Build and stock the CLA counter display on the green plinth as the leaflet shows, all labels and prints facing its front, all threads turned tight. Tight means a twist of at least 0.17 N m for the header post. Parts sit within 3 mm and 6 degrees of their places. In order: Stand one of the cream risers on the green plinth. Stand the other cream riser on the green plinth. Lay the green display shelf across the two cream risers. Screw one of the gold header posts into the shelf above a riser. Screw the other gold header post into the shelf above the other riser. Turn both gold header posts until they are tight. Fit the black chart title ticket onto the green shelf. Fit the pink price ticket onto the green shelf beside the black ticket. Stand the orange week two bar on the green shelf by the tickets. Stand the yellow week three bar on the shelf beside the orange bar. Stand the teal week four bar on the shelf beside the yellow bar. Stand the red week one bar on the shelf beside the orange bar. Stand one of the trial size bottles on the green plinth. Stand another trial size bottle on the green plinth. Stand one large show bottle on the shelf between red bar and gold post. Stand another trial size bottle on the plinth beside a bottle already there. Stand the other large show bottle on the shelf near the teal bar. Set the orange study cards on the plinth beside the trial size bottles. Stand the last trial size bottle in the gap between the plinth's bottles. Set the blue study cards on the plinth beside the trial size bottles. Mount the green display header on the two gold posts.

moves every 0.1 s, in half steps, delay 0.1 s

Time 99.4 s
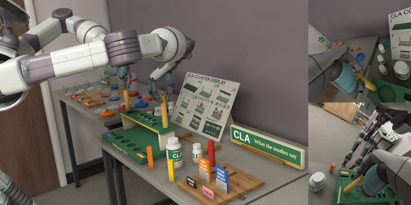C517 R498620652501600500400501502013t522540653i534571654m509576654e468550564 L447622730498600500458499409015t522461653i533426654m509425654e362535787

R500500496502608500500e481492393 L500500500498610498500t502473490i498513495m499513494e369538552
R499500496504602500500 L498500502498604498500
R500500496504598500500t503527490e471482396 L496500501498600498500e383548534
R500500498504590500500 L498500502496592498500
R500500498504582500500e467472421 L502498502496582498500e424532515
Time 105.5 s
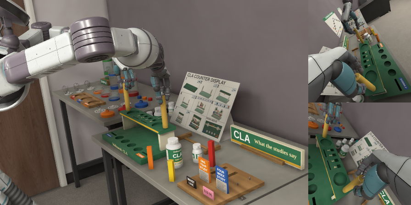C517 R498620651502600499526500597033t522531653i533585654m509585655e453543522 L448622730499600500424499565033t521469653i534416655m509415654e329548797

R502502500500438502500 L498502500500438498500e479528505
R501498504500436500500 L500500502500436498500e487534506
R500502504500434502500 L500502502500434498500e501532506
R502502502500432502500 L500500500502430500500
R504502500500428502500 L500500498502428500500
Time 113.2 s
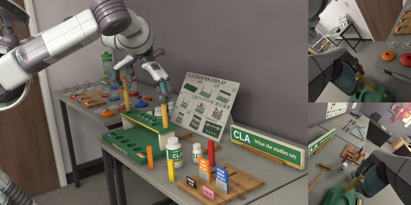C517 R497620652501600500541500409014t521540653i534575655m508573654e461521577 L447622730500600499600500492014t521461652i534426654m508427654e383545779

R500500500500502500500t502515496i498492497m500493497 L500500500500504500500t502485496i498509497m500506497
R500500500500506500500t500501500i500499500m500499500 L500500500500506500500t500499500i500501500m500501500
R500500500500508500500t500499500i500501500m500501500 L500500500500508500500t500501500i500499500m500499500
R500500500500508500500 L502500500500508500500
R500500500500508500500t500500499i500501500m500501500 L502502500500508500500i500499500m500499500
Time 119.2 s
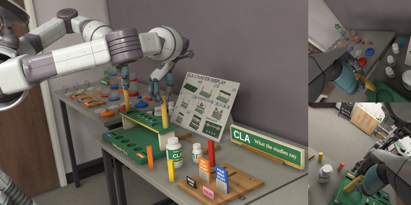C517 R498620652501600500406501465015t522541653i533575654m509576655e468549570 L448623730499600500492500400015t522461653i534427654m509426654e370535784

R502500496502608500500t503528489i498487495m499485493e491506408 L498500500498608498500t502473491i498513496m499513494e383524552
R502500496502608500500 L498500500498608498500t503472490i498513495m499514493
R500500496502606500500e477492392 L498500500498606498500e370540544
R499500496504602500500i498487496e473484394 L498500502498602498500i497513495
R500500496504596500500 L498500502496594498500
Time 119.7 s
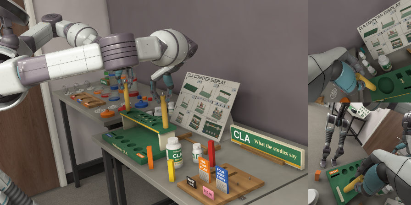C517 R498620652502600499416502555014t522541653i534575654m510575654e464548546 L447623730498600501415499447014t522461653i534428654m509426654e341542795

R499500496504588500500e468478413 L500500502496586498500
R500500498504582500500 L500500502496582498500
R500500498504576500500e467460439 L500500500496576498500e455516504
R498500498502570500500 L502500502496570500500
R498500498502566498500e470438468 L502500500498566500500e490506501
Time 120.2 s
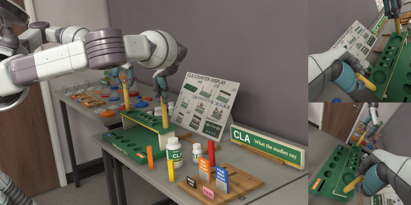C517 R498621651500600499475501597014t522541653i534575654m510575654e457539530 L447623730499600501401499517014t522461653i534427654m509426654e327548797

R498500498502564498500 L502500500498562500500e500526504
R498500500502562498500 L500500500496560500500e505536505
R498500502500560498500e481442508 L500500500496560500500e514540504
R498500502500558500500e464368560 L500500500498558500500
R500500498500550500500e459350588 L502500498498550502500e529520498
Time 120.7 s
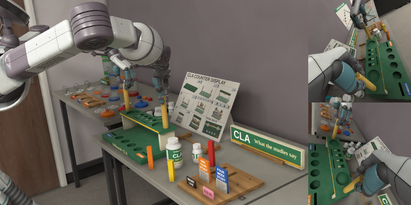C517 R498621651501600500529500596014t522541653i534575654m510575654e450520532 L447623730500600500424500565014t523461653i534427654m509427654e329555798

R501500494500544498500e462376578 L502500500498542502500t500472490m499513494
R498500498500538498500e481448536 L500502500498536500500
R498500498500534500500e494482513 L500500496500536500500
R500500496498534500500e500498502 L503500494500534502500
R500500498498534500500e507518489 L502500498500534502500
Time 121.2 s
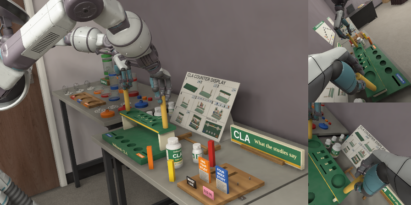C517 R498620651501600500560499580014t522541653i534575654m510575654e445504541 L447623730501600500451500587014t524461653i534427654m508427654e336556798

R500500502498544500500e520548472 L500500500500544500500
R500500502500564498500e532576468 L500500498500566500500
R502500500500582498500e536570488 L502500496500582502500
R502498498500596500500 L504500499502594502500t497472490
R500498502500602500500e528494586 L502500500502602502500e606498473
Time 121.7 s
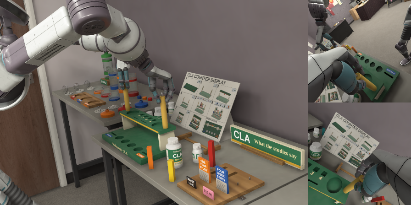C517 R498621651501600501593499538014t522541653i534575654m510575654e452517540 L447623730501600500502500600013t526461653i534426655m508428654e351557795

R499498506498606500500e530498602 L500500500500608502500
R499498506496608500500e535518605 L500500498502602502500t493472489i497516494m500510495
R498500502496608501500 L500500496501568504500
R498500500498608502500e523514608 Lt489474490m501508496
R498498504498608502500
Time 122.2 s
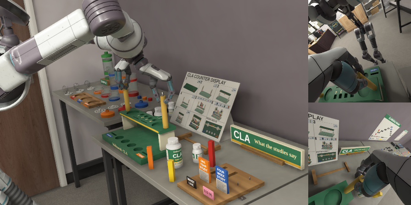C517 R498620651501600502585500448014t522541653i534575654m510575654e459519564 L448623730500600499569501573011t531459653i533424655m508431653e369556788

R497498506496600501500e515520593 L498500502502502500500t485475490i498519493
R498498504496566501500
Lt484474489m500506496
hold
Lt483475490i496518494
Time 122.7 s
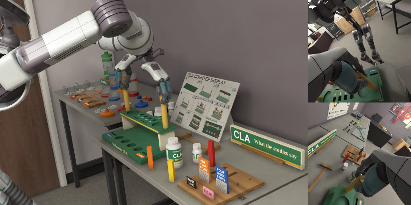C517 R497620652501600500543500410014t522541653i534575654m510575654e461522575 L448623730500600499569501572011t531459653i535424655m508430653e369556788

hold
Rt503522492i498490496m498488495
Rt503520494i498491497m498490496 L498498502t483475490
hold
R498496500m500490496
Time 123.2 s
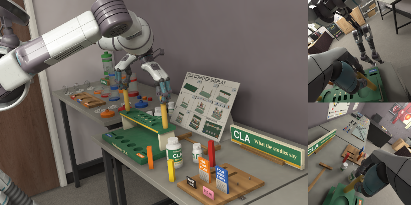C517 R497620652501600500543500410014t522541653i534575654m508575654e461522576 L448623730500600499569501572011t530458653i534424655m508430653e369556788

hold
hold
hold
L498500500500536500500e526492487
L498500500500564500500
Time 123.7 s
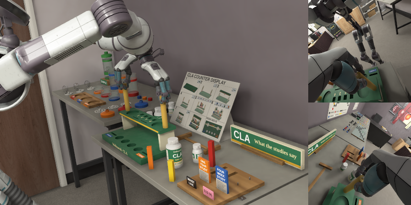C517 R497620652501600500543500410014t522540653i534575654m509575655e461522575 L448623730500600499570501572012t529459653i534424655m508430653e370556788

L500500500502552502500
hold
Rt503522493i498490497m499489496 L498498502502506500500
Rt502520494m499490496
Rt502515496i499493498m500492497 L498498502502504500500
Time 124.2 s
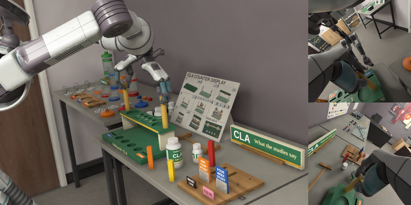C517 R497620652501600500543500410014t522541653i533575654m509575655e461522575 L448623730500600499587501550011t530458653i534423656m507431653e375555785

R500500500500504500500t501505499i500497499m500497499
R502502500500508500500t500499500i501500500m500501500
R500500500500508500500i500501500
R498498502500508500500m500501500 Li497520492m501506497
R498498502500508500500t500500499i499501500 L496498501
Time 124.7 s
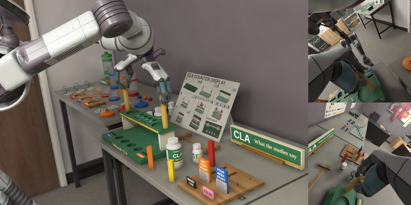C517 R497620652501600500538500408018t522538654i534577655m509577655e461523576 L448623730500600499587501549011t530458653i534423655m507430653e375555785

R500500502500500500500t500498500i500503500m500503500
R500500500500462500500t500493499i500508499m500507499
R498500498500420500500t500492500i500508500m500509499e489478444
R497498496500396500500t500495500i500504500
R495498495500390498500m500502500e482482401
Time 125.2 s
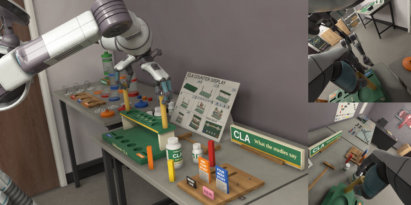C517 R497620652500600500567499426033t522532653i534585654m509585654e460520568 L448623730500600499587501549010t530458653i535424655m507431653e375555785

R497500496502390498500m500499500
R498500498502390500500e477502378
R500500496502390500500
R500498498502392500500e472520382
R499498496504398500500
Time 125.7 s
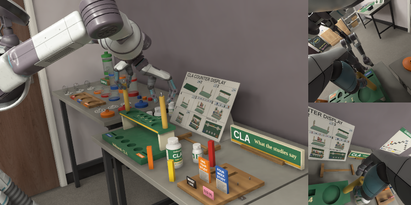C517 R497620651501600498599499513034t522531653i534584654m509585654e454521541 L448623730500600499587501549010t530458653i535424655m507430653e375555785

R498498498504406500500e474516418
R500500498504418500500e476498447
R502498500504432500500
R502498500504442500500
R502500500502446500500e501534472
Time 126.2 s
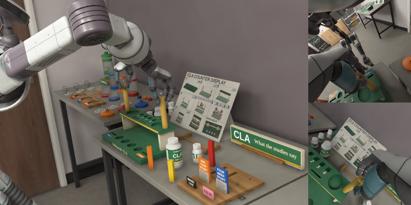C517 R497620651502600499565500576034t522531653i534584654m509585654e450523528 L448623730500600499587501549010t530458653i535424655m507430653e375556785

R504500499502448500500e510568467
R502500498502446502500e515600460
R502502498502444502500e518616468 Le504500499
R502500500502444502500e518608482
R502500500500440502500
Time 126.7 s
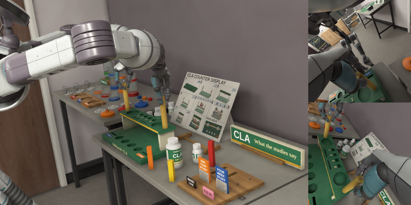C517 R498620651502600500523500597034t522531653i534584654m509585654e454545522 L448623730500600499587501549010t530458653i535424655m507430653e375556785

R500500500500432502500
R500500502500426500500
R502502502500418502500e530546552
R502502502500406502500
R501502504498398502500e540526598
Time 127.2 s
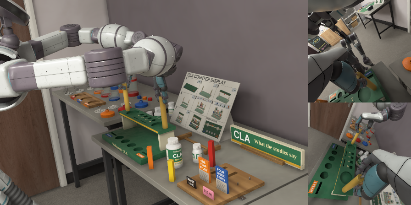C517 R498620651502600501460500592034t522531653i534584654m509585654e460559532 L448623730500600499587501549010t530458653i535424655m507430653e375555785

R499500506498392502500
R499498506498390500500e536506619
R497502506496390501500e528496618
R500500504496390500500e522480616
R498500504494390499500
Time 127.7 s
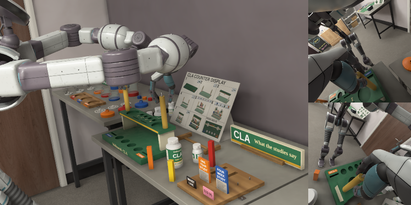C517 R498620651501600502402500521034t522531653i534584654m509585654e468560558 L448623730500600499587501549010t530458653i535424655m507430653e375555785

R497498506496390498500e508460598
R495500505496390498500e499420591
R496496503496414500500e492414567
R496498500494454499500
hold
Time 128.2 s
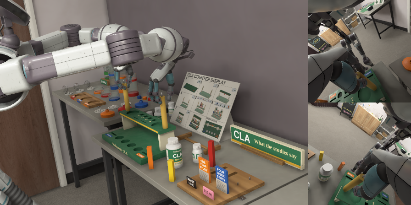C517 R497620652500600502420501440034t522531653i534584654m509585654e468547576 L447623730500600499587501549010t530458653i535424655m507430653e375555785

hold
hold
hold
hold
R496500501
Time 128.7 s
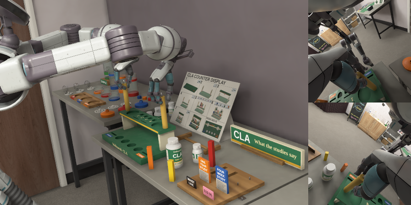C517 R497620652500600500422501438034t522531653i534584654m509585654e468547576 L448623730500600499587501549010t530458653i535424655m507430653e375555785

hold
hold
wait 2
Rt500502500i500499500m500499500
Rt500505500i500496500m500496500
Ri500496500
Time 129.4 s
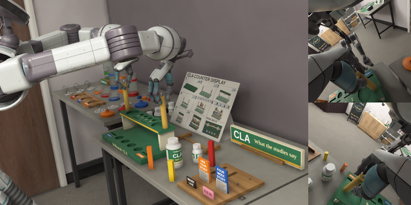C517 R497620652500600500421501438032t522532653i534584654m509585654e468547576 L448623730500600499587501549010t530458653i535424655m507430653e375555785

Rt500504500i500496500m500496500
Rt500504500i500495500m500496500
Rt500504500m500496500
Rt499504500i500495500m500496500
Rt499501500i499500500m500496500
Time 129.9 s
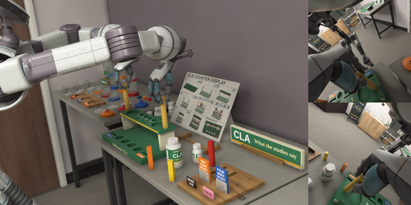C517 R497620652500600500421501438019t522538653i534577655m509578654e468547576 L448623730500600499587501549010t530458653i535424655m507430653e375555785

Rt500504499i499498499m500499499
Rt501515495i499493497m500494497
Rt502521493i499489497m500492496
Rt502519494
R500500500500506500500m499491496
R500500500500544500500m499491497e500506480
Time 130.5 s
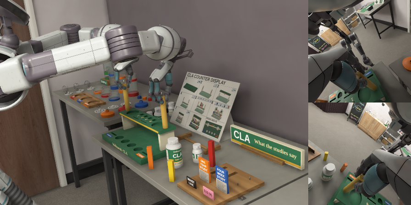C517 R497620652500600500421500439015t522541653i534576654m509577654e468547576 L448623730500600499587501549010t530458653i535424655m507430653e375555785

R502500500500586500500e499508456
R502500496502610500500t503520494i498490497m500491497
R502498496502616500500t504523492i498489496m500490496e493508408
R500498496502616500500t504526490i497487495m499488495e485498393
R498498498502616500500e478488386
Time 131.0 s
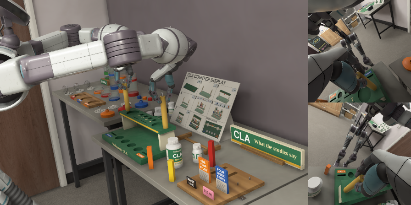C517 R498621652501600499403502523014t521541653i534575654m509576654e467548559 L448623730500600499587501549010t530458653i535424655m507430653e375555785

R496498498504616500500e471484379
R498498498504616499500
R498498498504612499500e457466390
R496498498504608499500e455450408
R496498500504596499500e456434436
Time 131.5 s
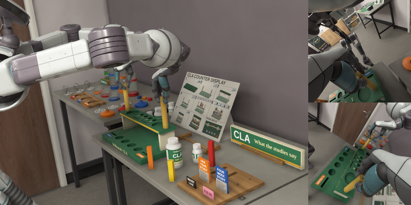C517 R498621651501600498466502594014t521542652i534576654m508576654e458540533 L448623730500600499587501549010t530458653i535424655m507431653e375556785

R498498500504582499500
R498498502504574499500e463402493
R498500502502564498500
R498498502500548498500
R498498502500536498500
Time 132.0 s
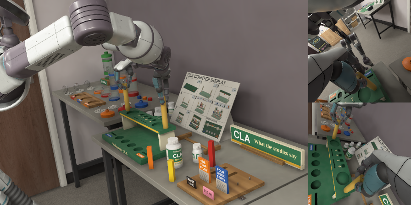C517 R497621651500600500526500597014t521542652i534576654m508576654e450518533 L448623730500600499587501549010t530458653i535424655m507431653e375555785

R500500500500534498500
R500500498498534498500e478430548
R498498500498534500500e486460529
R500498500498534500500e492480513
R500500500500536500500e495486511
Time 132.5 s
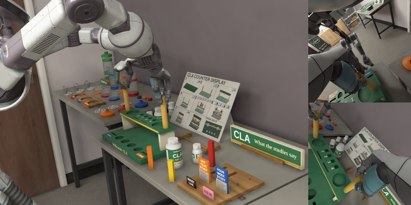C517 R497620651501600500553500585014t521542652i534576654m508576654e445504541 L448623730500600499587501549010t530458653i535424655m507430653e375555785

R500500502500540500500e502506498
R500498502498544500500e512528481
R500498500498544498500e519544476
R502498500500544498500e521548478
R502498500500552498500e526556489
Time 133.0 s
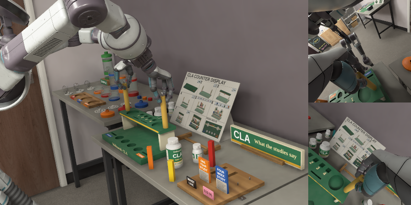C517 R497621651501600500580499560014t519542652i534575654m508576654e448511538 L448623730500600499587501549010t530458653i535424655m507431653e375555785

R502496500500572500500t507526491e529546514
R500498500500590500500
R502496502498604500500e524486596
R500496504498604500500
R500496502496572500500t512527490e514484584
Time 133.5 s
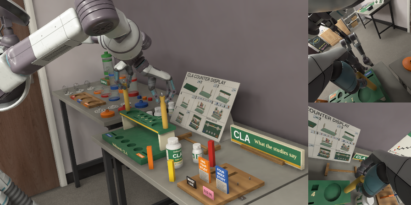C517 R497620652501600502599499488012t515542652i534573653m508576654e455515551 L448623730500600499587500549011t530458653i535424655m507430653e375555785

hold
Rt516526491
R499500496498502500500
Rt518527490m500488494
hold
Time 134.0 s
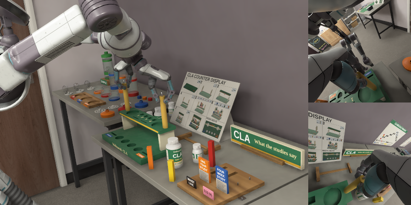C517 R497620652502600501597498476012t513542652i534572653m508576654e456515556 L448623730500600499587501549011t530458653i535424655m507430653e375555785

R500500498498508502500
R500500498500536502500t519527490e518530520
R500500498500560502500
R500500500498550502500
Rt521527490
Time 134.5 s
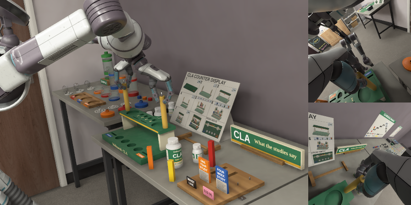C517 R497620652502600500586499449012t513542652i534572653m509576654e459519561 L448623730500600499587501549011t530458653i535424655m507430653e375555785

hold
Rt523527490i497490496m499486494
R499500496t514521493i498492497m499490495 Lt494483494i497514495m501504498
Rt506507499i499497499m500496499 L498500502t495494498i499505498m500501499
R500500500t500499500i500501500m500501500 Lt500501500i500499500m500499500
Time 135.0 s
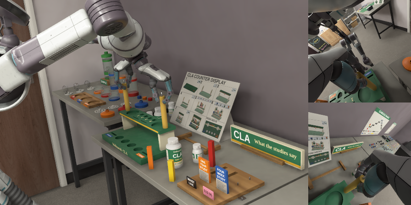C517 R497620652502600500586499449012t513542652i534572653m508576653e459519562 L448623730500600499587501549011t531458653i536424655m507430653e375555785

hold
Rt501500500i500501500m500501500 Lt499501500i500499500m500499500
R498498500t501500500i500501500m500501500 L500498502m500499500
Rt501498500i500503500m500503500 Lt499503500i500497500m500497500
R500496500t504494500i499507500m500506500 L500496502t496506500i499495499m501492500
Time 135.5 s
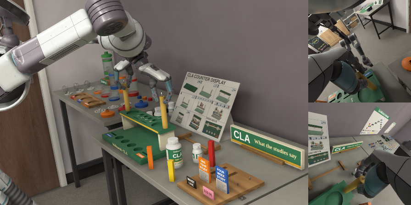C517 R497620652501600500585499448018t512539652i535575654m508579654e459519563 L448623730500600499588501548017t530461653i536421655m507427653e375555785

R500492500t507494501i499508501 L498492502t494506500m501490500
R498474500t506496501i499508501m500502501 L498476500t494502500i498499500m502492501
R498452500t504499501i500502501 L500456500t495500500m501497501e496480500
R500422500t502500500i500499500m501499500e480460483 L500436500500496500500m501501500e494468499
R501410494500498500500e475456477 L500426502500488500500m500501500e488468501
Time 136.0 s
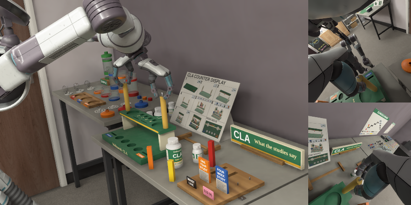C517 R497611652501600500585499448029t520533653i534583655m509583655e457515561 L448614730500600499587501549027t522466653i534419655m509418654e374552785

R506434468500488498500t501500500m500499500e474470448 L499442506500468500500m500501500e472480511
R512482437498478498500e480496417 L499466512500446500500e457494523
R521520416498470498500e490538388 L498484516500426500500e438502531
R523536410499468496500e491564374 L502484518500414500500e419502534
R522554406499468494500e485570375 L500490520498410500500e411506533
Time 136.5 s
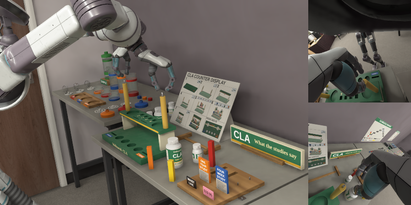C517 R500606637503600499594496465028t521533653i534582654m509582655e452517539 L447605734499600501553500585027t522465653i534419655m509419654e362549790

R522554408499466494500e476576372 L497492522498408498500e403508532
R519552410499466494500e468586371 L495492522498408498500e400508530
R520558408501468494500e457582376 L495496522498408498500e398512526
R520560406501468494500e447586378 L499496522498410498500e403512522
R522560406501466494500e436590381 L500498520498410498500e403512516
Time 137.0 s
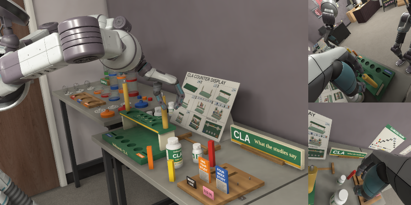C517 R506621613509600499599491494028t521533653i534582654m509582655e443537508 L447603739499600501476499597027t522465653i534419655m509419654e339551797

R522564406501466494500e429588390 L500500520498408498500e406512512
R522562408503466494500e422586400 L498502520500408496500e414512507
R521560410503468494500e422574414 L498500520500412496500
R521562412503470494500 L498504518500416496500
R521562414502470496500 L500504518500418498500
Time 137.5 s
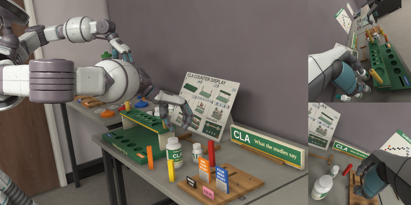C517 R511636590513599502596487523028t521533653i534582654m509582655e424556484 L447603744499600500414499552026t522465653i534419655m509419654e320553798

R521564412502468496500e428552445 L500508518500418498500
R523566410505468495500e435544454 L500508516500428498500
R524572408505468495500e446536465 L501510512502444498500
R519576428504474497500e468526480 L499510508502466498500
R514582451502484498500e489522493 L501504504502484498500
